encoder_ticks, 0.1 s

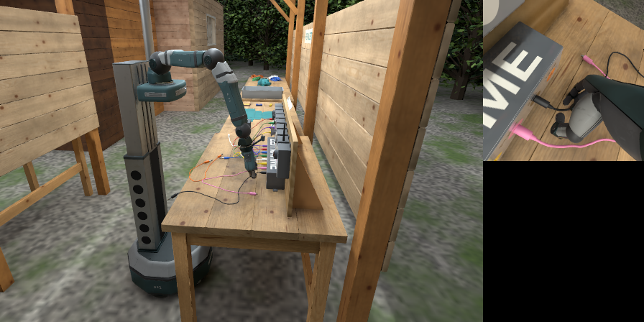R joints 24 79 81 8 76, 582 -197 880, 27 52 -81, -3 -84 -55, 11, tips 18 29 107, 18 65 108, 7 43 74. Torso joints 915. Base. Camera 622 -1512 1509, -8 92 -39, 100 9 1
2326,2946,2964,2140,2912,11,18,29,107,18,65,108,7,43,74,915,0,0,2048

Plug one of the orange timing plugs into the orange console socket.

2344,2881,3076,2093,2911,11,17,28,107,17,65,108,7,43,74,915,0,0,2048
